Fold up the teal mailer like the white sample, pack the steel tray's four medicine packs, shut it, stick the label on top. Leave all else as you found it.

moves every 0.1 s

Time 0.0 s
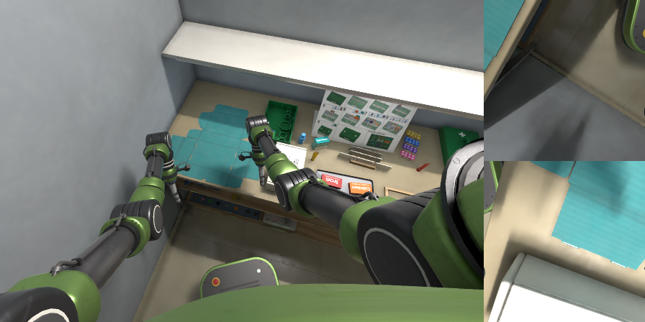C561 R518729364500600500478500597126t500425646i512574647m488574647e537643304 L429729345500600500522500402126t500575645i512426647m488426647e436642282 E487561

R500499499t500501500i500499500m500499500 L500499499t500499500i500501500m500501500
R493493507504496503500t500503501i500498501m500498501 L496490511506499502500t500497501i500503501m500503501
R482482521511491508500t500511504i500492503m500492503 L489477529516497505500t500489504i500508503m500508503
R471471532517485513500t500503500i500499500m500499500 L483462544524496508500t500497501i500502501m500502501
R465462537521482515500t500512504i500491503m500491503 L480450550529495510500t500488504i500510503m500510503
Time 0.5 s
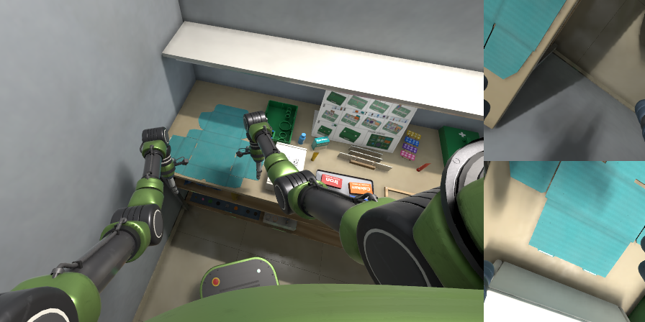C561 R512724371491599510469487594120t500432648i512569648m488569648e537644302 L425723354495599516524517404120t500569648i512431648m488431648e436643279 E487561

R462456536522480515500t500498497i500501498m500501498 L480441548531494510500t500502497i500500498m500500498
R462452533523480514500t500499498i500499498m500499498 L481435543531494509500t500501497i500501498m500501498
R463448529523479513500t500497497 L482431537531494509500
R464445526524479513500t500501499i500498499m500498499 L482427531530494508500t500498499i500502499m500502499
R465442521524478511500t500503500i500496500m500496500 L486439521524495507500t500496500i500504500m500504500
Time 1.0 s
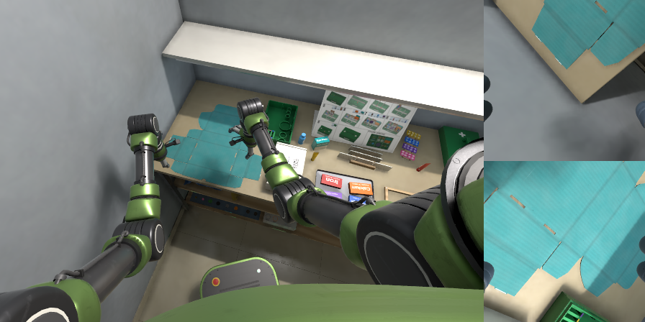C561 R497705385467588534451453573116t500433646i512566647m488566647e536646298 L418697372481583553527556422115t500567645i512434647m488434647e437648271 E487561

R466439517524478510500t500504500i500495500m500495500 L492460512515496504500t500490502i500507501m500507501
R474449511520482508500t500504500i500496500m500496500 L497481504507498502500t500498500i500502500m500502500
R484467506i500499500m500499500 Lt500491501i500507501m500507501
Rt500509501i500493501m500493501 Lt500503499i500499499m500499499
R498494500502498501500t500501500i500498500m500498500
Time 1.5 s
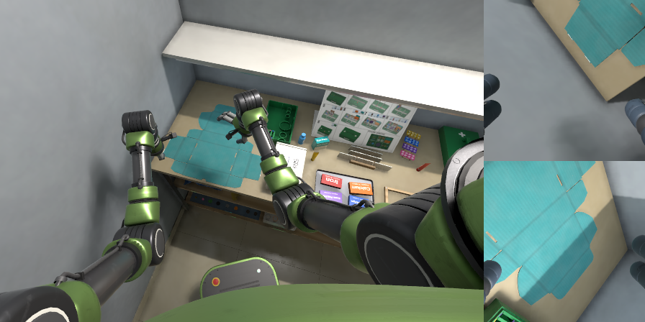C561 R488690389453577543443436552102t500441646i512560647m488560647e536648294 L416689374477577560527564428103t500561646i512440647m488440647e438649269 E487561

Rt500507501i500493501m500493501
Rt500497499i500502499m500502499
Li500499500m500499500
Ri500503499m500503499
hold
R500499498 L500499498
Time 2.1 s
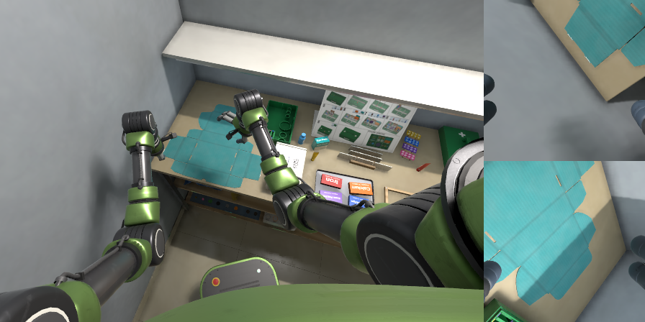C561 R488689389452577543443436552104t500439646i512560647m488560647e536648294 L416689374477577560527564428110t500564646i512437647m488437647e438649269 E487561

hold
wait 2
B500501499
B502507492
B506518479
B512530464
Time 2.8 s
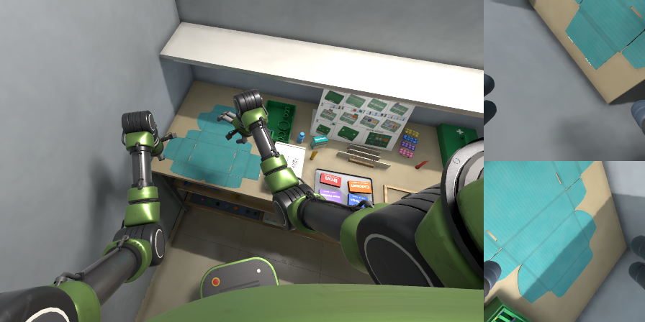C561 R487689389452577543443436552104t500439646i512560647m488560647e534648294 L415689374477577560527564428110t500564646i512437647m488437647e436649269 E487561

B516541451
B520550441
L497501500 B522557433
R499499499 B524561428
B525562426
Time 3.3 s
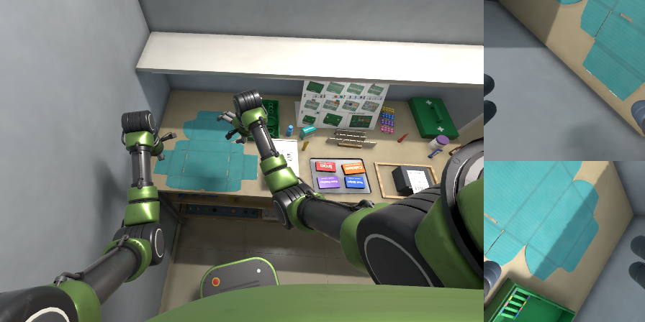C561 R488689389453577543443436552104t500439646i512560647m488560647e536648295 L416689374477577560527564428110t500564646i512437647m488437647e438649269 E487561

B525560427
B523555432
B520549440
B516541451
B511531463
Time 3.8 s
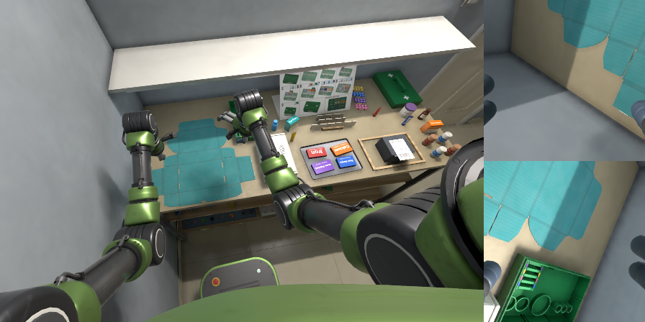C561 R489689388453577543443436552104t500439646i512560647m488560647e538648294 L417690374477577559527564428110t500564646i512437647m488437647e439649269 E487561

B506518478
hold
hold
hold
hold
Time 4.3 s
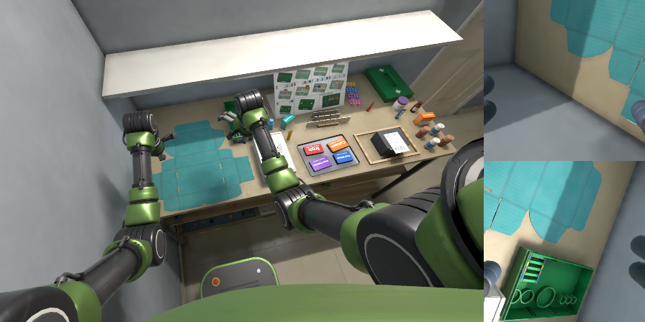C561 R488689388452577543443436552104t500439646i512560647m488560647e536648294 L416689374477577560527564428110t500564646i512437647m488437647e437649269 E487561

hold
hold
hold
hold
hold
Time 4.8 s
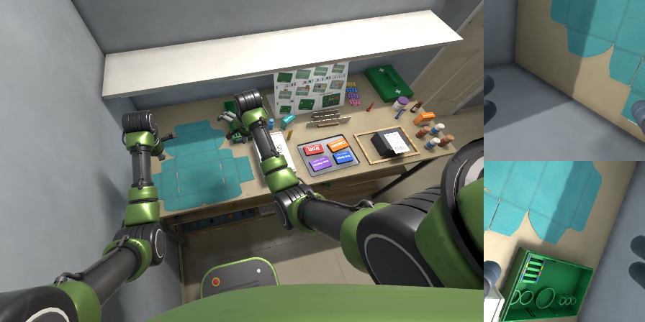C561 R488689389453577543443436552104t500439646i512560647m488560647e537648294 L416689374477577560527564428110t500564646i512437647m488437647e438649269 E487561

hold
hold
hold
hold
hold
